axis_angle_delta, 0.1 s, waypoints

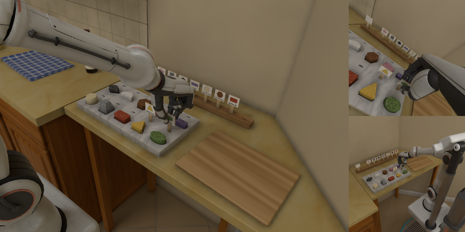R 548 -53 93, 11 -1 -99, 99 -2 11, 16, tips 21 48 177, 34 85 178, 9 85 178, -14 57 94, -30 56 84. Base. Camera -27 -471 604, 67 46 -58, 59 -80 4

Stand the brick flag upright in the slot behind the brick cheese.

position: 0.1 0.0 3.1; rotation: 0.54 0.69 -0.49 0.3; gripper: 1.5; thumb: 0.0 0.0 0.0; index: 0.0 0.0 0.0; middle: 0.0 0.0 0.0; ring: 0.0 0.0 0.0; little: 0.0 0.0 0.0
base: 0.0 0.0 0.0
